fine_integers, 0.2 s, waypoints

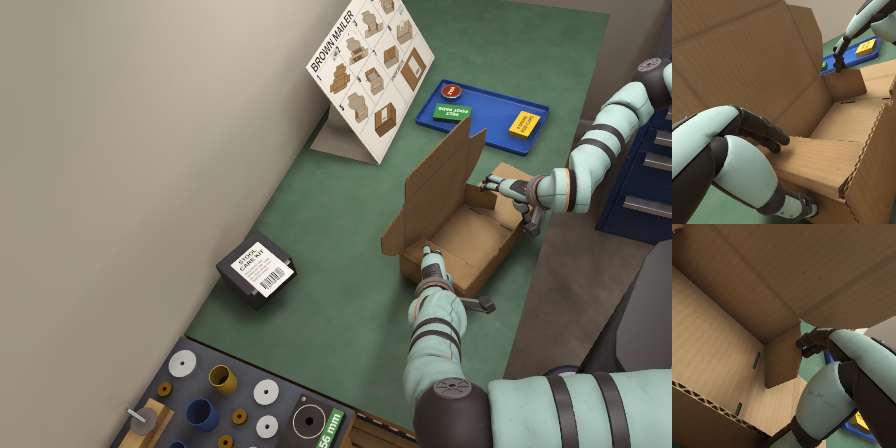R 424 -130 59, 8 -8 -99, 93 -34 10, 81, tips 12 -25 94, 17 106 93, 3 106 95. L 464 81 82, 0 -41 -91, -71 65 -29, 57, tips 10 -7 106, 17 -77 107, 4 -77 105. Base. Camera 247 565 996, 41 -43 -81, -83 -54 -13
42380,-13030,5855,24859,17329,262,8060,1219,-2478,9443,1683,10623,9305,283,10566,9505,46361,8065,8187,11129,-27011,5752,5674,1032,-741,10551,1729,-7672,10695,380,-7679,10550,0,0,0

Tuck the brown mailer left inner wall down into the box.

42451,-13086,5318,25021,17425,48,8060,1319,-2478,9443,1717,9983,9634,350,10354,9565,47134,7152,7399,10407,-27082,4420,6303,1232,-341,10551,1729,-8172,10595,380,-7757,10473,-6,3,4
